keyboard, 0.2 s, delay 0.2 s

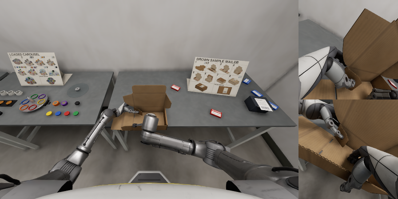R -4 700 344, 0 100 -9, 7 9 99, 82, tips 11 2 134, 25 102 135, 7 97 135, -11 101 131. L -90 668 478, 95 31 0, 0 0 -100, 55, tips 13 -15 134, 25 -85 135, 7 -85 135, -11 -86 132. Base. Head 0 50. Camera 722, 0 77 64, 100 0 0

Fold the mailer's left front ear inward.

R> z6 L> a44 s10 x1 thumb 0 -1 0
